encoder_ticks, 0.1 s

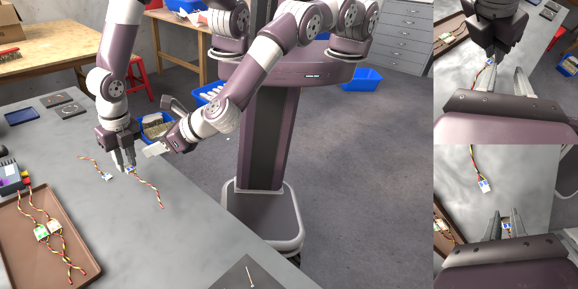R joints 37 44 20 84 0 31 -81, 414 -453 67, 0 0 -100, -71 71 0, 23. L joints -45 77 2 52 77 47 63, 401 -377 115, -21 -80 -57, -96 26 -1, 38. Torso joints 733. Camera 967 -195 542, -81 -3 -59, -4 100 1
2464,2553,2278,3009,2046,2398,1122,23,1537,2919,2068,2639,2927,2583,2767,38,733

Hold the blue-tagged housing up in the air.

2458,2514,2291,3049,2042,2385,1006,0,1537,2918,2068,2640,2927,2583,2767,38,733
